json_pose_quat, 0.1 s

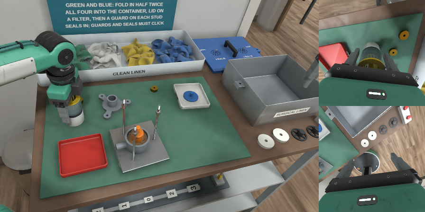R 571 -220 259, 0 0 -100, 0 -100 0, 110. L 520 457 54, 0 -1 -100, 100 8 0, 72. Base. Camera 77 190 591, 70 1 -72, 13 -98 12
{"right": {"position": [0.571, -0.220, 0.259], "rotation": [0.001, 1.000, 0.000, -0.001], "gripper": 0.110}, "left": {"position": [0.520, 0.457, 0.054], "rotation": [0.004, 0.679, 0.734, -0.004], "gripper": 0.072}, "base": [0.000, 0.000, 0.000]}

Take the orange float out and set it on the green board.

{"right": {"position": [0.570, -0.220, 0.260], "rotation": [0.000, 1.000, 0.000, -0.001]}, "left": {"position": [0.519, 0.456, 0.065]}}
